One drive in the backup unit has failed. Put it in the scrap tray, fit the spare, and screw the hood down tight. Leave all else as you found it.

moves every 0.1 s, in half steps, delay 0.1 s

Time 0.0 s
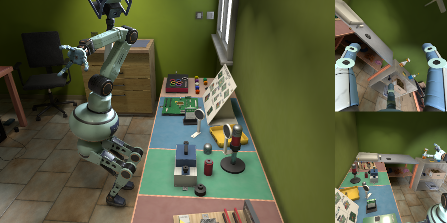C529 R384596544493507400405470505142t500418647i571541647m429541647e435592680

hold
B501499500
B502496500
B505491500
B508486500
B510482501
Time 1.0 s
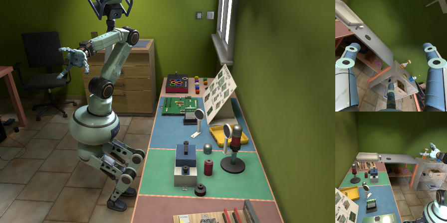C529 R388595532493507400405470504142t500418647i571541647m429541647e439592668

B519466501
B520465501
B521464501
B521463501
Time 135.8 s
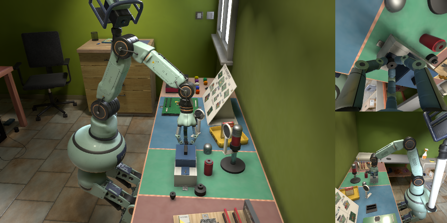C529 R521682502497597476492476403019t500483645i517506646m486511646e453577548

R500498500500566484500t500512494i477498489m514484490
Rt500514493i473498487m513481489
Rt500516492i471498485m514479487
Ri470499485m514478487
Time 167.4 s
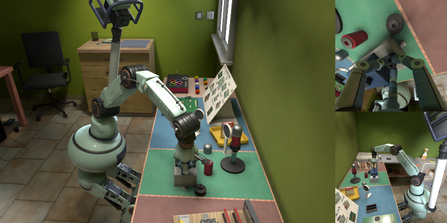C529 R518682457502597524405509470017t500484645i516500644m490514645e466601510

hold
R497500497500490497500t500509496i486500495m507486494
R497498497499470494500t500501500i500500501m501500500
R498486499501466493500t500498500i502501500m499501500
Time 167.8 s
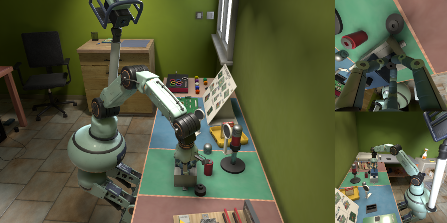C529 R518682457502597524406510467017t500484646i516500644m489514645e466601510

R498466499501482496500t500497499i503503500m497503500
R494448501495496496500t500490499i508508500m490504500
R485444503487500494500t500489501i509511502m488502501
R478450505479500491500i506510502m490500501
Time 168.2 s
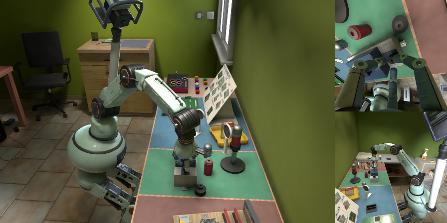C529 R518675457502597523412513454026t500479646i520503644m485516645e465598511

R472460506475502487500t500496501i503507502m494499501
R469466506470502486500t500498500i501504501
R466468506470502486500m498500500
R466468506470502486500
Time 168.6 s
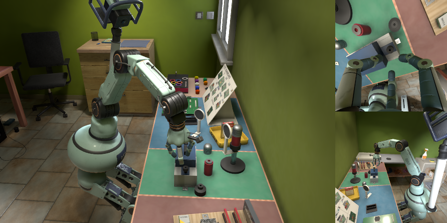C529 R512666457511599505413512452043t500470647i526514646m475516647e456585524

R466468506470502486500i500501500m499500500
R466470506469502487500
R466470506469502487500
R472472506473502488500
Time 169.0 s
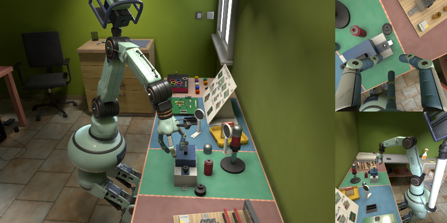C529 R505659458522596482413510451044t500470646i526515647m474516647e445576539

R478478505479502491500
R486488501487502494500
R493494499494500498500
hold
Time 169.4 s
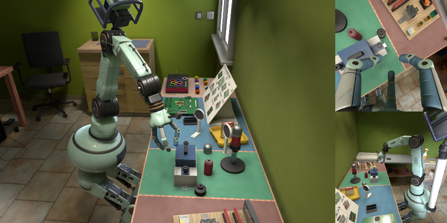C529 R501654458528590467414509451044t500470646i526515647m474516647e438572550

R500500500500500500500
hold
hold
hold
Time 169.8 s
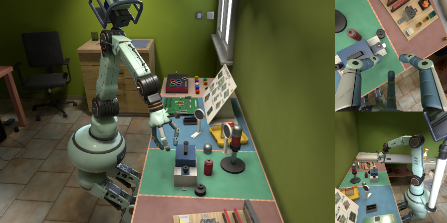C529 R500654458528590466414509450044t500470646i526515647m474516647e438572550

hold
hold
hold
hold
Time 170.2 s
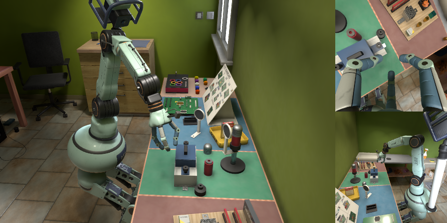C529 R500654458528590466414509450044t500470646i526515647m474516647e438572550

hold
hold
hold
hold
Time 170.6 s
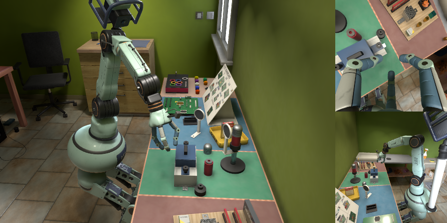C529 R500654458528590466414509450044t500470646i526515647m474516647e438572550

done
